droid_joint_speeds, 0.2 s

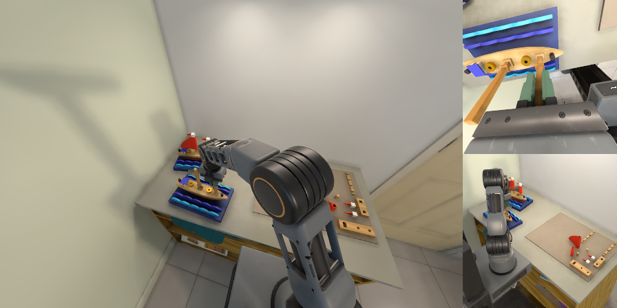R joints -50 29 97 0 54 54, 368 365 992, 0 0 -100, -7 -100 0, 11. Torso joints 526. Base. Camera 18 189 1555, 67 19 -71, 27 -96 0

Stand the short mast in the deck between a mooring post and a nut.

[0.00, 0.06, 0.02, 0.00, -0.08, 0.00, 1.00, 0.000, 0.000, 0.000, 0.00]
